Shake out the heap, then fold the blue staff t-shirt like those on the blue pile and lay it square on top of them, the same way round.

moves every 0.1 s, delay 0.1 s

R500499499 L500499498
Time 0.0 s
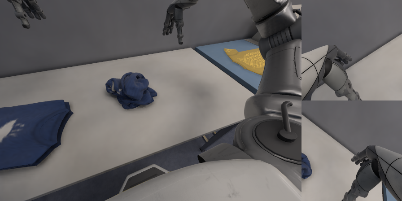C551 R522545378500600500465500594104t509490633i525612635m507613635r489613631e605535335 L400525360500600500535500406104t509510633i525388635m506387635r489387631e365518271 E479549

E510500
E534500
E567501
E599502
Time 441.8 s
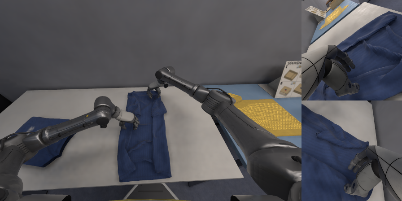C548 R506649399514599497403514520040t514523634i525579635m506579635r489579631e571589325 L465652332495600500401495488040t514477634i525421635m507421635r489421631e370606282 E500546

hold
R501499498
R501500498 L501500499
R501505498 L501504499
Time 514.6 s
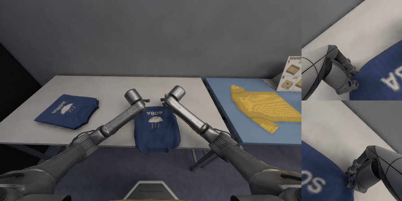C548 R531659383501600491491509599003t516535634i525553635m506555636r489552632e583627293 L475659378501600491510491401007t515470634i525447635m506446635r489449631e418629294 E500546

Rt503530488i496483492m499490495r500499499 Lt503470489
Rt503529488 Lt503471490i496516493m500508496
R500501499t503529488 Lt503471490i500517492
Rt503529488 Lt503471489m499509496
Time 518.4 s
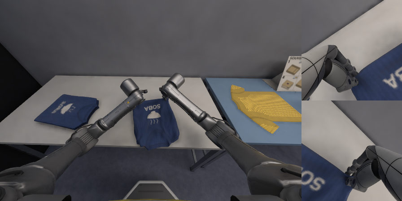C548 R525644392502600491480509598001t516536634i526552635m504555636r489552631e580618304 L469644381501600492519492402002t516466634i524448635m508447636r489449631e418625299 E500546

R483499511501493501500t503530488 L487500497500493500500t504469488
R482498510500492501500t503530488 L487499497500492500500t504469488e496500499
R482498510500492500500t503530488 L487499496500492501500t504469488
R482499510501493500500t503530488 L487499496500493501500t504469488
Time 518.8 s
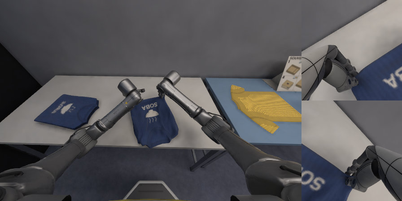C548 R519644396502600491471509595001t516536634i526552635m504555636r489552631e575614309 L464644380503600492528492405002t516466634i524448635m508447636r489449631e416626298 E500546

R482499510501493500500t503530488 L487499496500493500500t504469488
R482499509501492500500t503530488 L488499496500493500500t504469488
R482498508501492501500t503530488 L488499495500493500500t504469488
R482498507500493501500t503530488 L488499494500492500500t504469488
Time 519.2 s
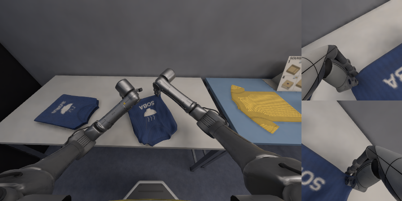C548 R510644402504600492459509591001t516536634i526552635m504555636r489552631e569610313 L458644379503600492540492409002t516466634i524448635m508447636r489449631e415627296 E500546

R481498506500493500500t503530488 L488499494500492500500t504469488
R481498506501493500500t503530488 L488499494500493501500t504469488
R481499507501493500500t503530488 L488499494500493501500t504469488
R481499506500492501500t503530488 L488499494500492500500t504469488
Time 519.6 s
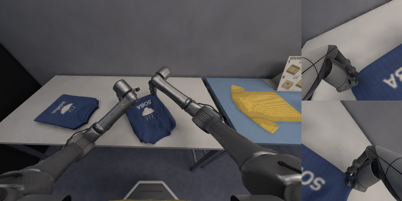C548 R502644405505600492450509586001t516536634i526552635m504555637r489552631e563606317 L453644377504600493550492414002t516466634i524448635m508447636r489449631e414628294 E500546

R481499505500492501500t503530488 L489499493500492500500t504469488
R480498504501493500500t503530488 L490499492500493501500t504469488
R480498503501493500500t503530488 L490499492500493501500t504469488
R480498503501492500500t503530488 L489499492500493500500t504469488
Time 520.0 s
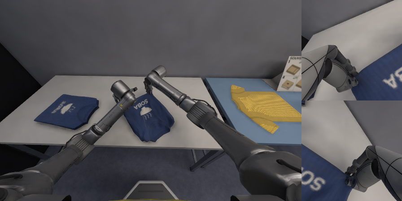C548 R494644408505600492441509580001t516536634i526552635m504555637r489552631e556601320 L448644374505600494559492420002t516466634i524448635m508447636r489449631e414629292 E500546

R480499503500492501500t503530488 L489499492499492500500t503469488
R482499503500493500500t503530488 L490499493499493500500t503469488e497500498
R488498501501496500500t503530488 L494499495500495500500t503469488
Rt503530488 Lt503469488
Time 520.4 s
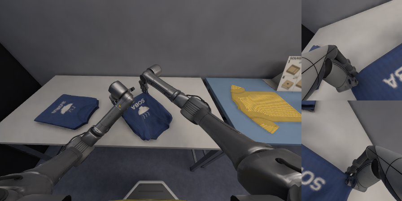C548 R485644410506600493432509573001t516537634i526552635m504555637r489552631e548596322 L444644372506600494567491427002t516466634i524448635m508447637r489449631e413631290 E500546

Rt503530488 Lt503469488
Rt503530488 Lt503469488
Rt503530488 Lt503469488
Rt503530488 L500499499t503469488
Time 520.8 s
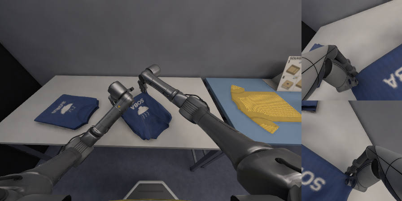C548 R484644410506600494431509572001t516537634i526552635m504555637r489552631e547596322 L443644371506600494569492428002t516466634i524448635m508447637r489449631e413631290 E500546

Rt503530488 Lt503469488
R501497498t503530488 L500498498t503469488
Rt503530488 Lt503469488
Rt503530488 Lt503469488
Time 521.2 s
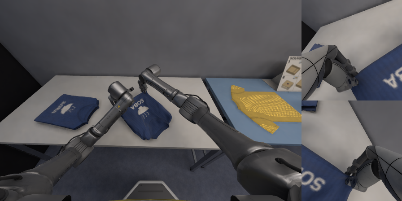C548 R484644410506600494431509572001t516537634i526552635m504555637r489552631e547596322 L443644371506600494569492428002t516466634i524448635m508447637r489449631e413631290 E500546

Rt503530488 Lt503469488
Rt503530488 Lt503469488
Rt503530488 Lt503469488 B501499502
Rt503530488 Lt503469488 B503493511
Rt503530488 Lt503469488 B506486524
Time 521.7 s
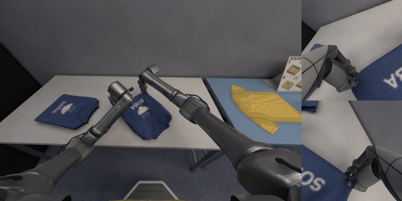C548 R484643410506600494431509572001t516537634i526552635m504555637r489552631e547596322 L443644371506600494569492428002t516466634i524448635m508447637r489449631e413631290 E500546

Rt503530488 Lt503469488 B509478538
Rt503530488 Lt503469488 B513471549
Rt503530488 Lt503469488 B516464559
Rt503530488 Lt503469488 B518460567
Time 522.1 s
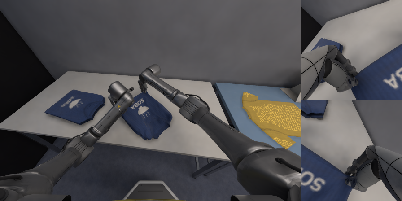C548 R485643410506600494431509572001t516537634i526552635m504555636r489552631e548596321 L443644371506600494569492428002t516466634i524448635m508447637r489449631e413631292 E500546

Rt503530488 Lt503469488 B520457574
Rt503530488 Lt503469488 B522455577
Rt503530488 Lt503469488 B522455578
Rt503530488 Lt503469488 B521456576
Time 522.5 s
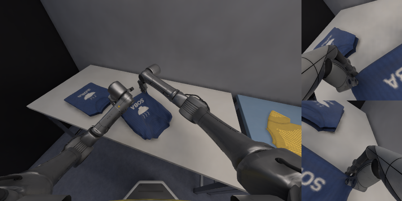C548 R484643410506600494431509572001t516537634i526552635m504555637r489552631e547596320 L443644371506600494569492428002t516466634i524448635m508447637r489449631e413631292 E500546

Rt503530488 Lt503469488 B519459571
Rt503530488 Lt503469488 B517463564
Rt503530488 Lt503470488 B515468555
Rt503530488 Lt503470488 B512474544
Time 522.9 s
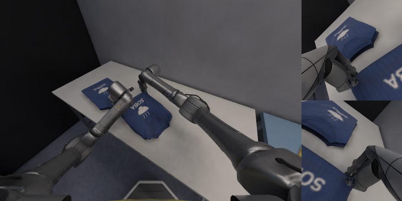C548 R484643410506600494431509572001t516537634i526552635m504555636r489552631e547596321 L443644371506600494569492428002t516466634i524448635m508447637r489449631e412631291 E500546

Rt503530488 Lt503469488 B508481532
Rt503530488 Lt503469488 B504489518
Rt503530488 Lt503469488
Rt503530488 Lt503469488
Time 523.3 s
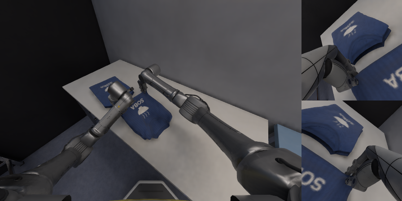C548 R484644410506600494431509572000t516537634i526552635m504555636r489552631e547596322 L443644371506600494569492428002t516466634i524448635m508447637r489449631e412631290 E500546

Rt503530488 Lt503469488
Rt503530488 Lt503469488
Rt503530488 Lt503469488
Rt503530488 Lt503469488
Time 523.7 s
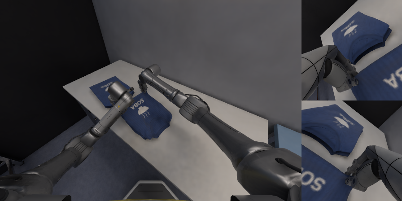C548 R484644410506600494431509572000t516537634i526552635m504555636r489552631e547596322 L443644371506600494569491428002t516466634i524448635m508447637r489449631e413631290 E500546

Rt503530488 Lt503470488
Rt503530488 Lt503469488
Rt503530488 Lt503469488
Rt503530488 Lt503469488
Rt503530488 Lt503469488
Rt503530488 Lt503469488 B504505500
Rt503530488 Lt503469488 B510515500
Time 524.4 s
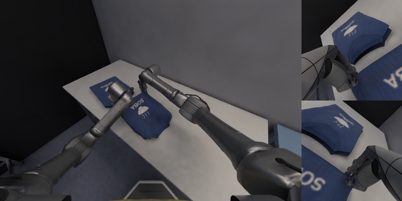C548 R484644410506600494431509572000t516537634i526552635m504555636r489552631e547596322 L443644371506600494569492428002t516466634i524448635m508447637r489449631e413631290 E500546

Rt503530488 Lt503469488 B518526500
Rt503530488 Lt503469488 B525536500
Rt503530488 Lt503469488 B531544500
Rt503530488 Lt503469488 B535549500
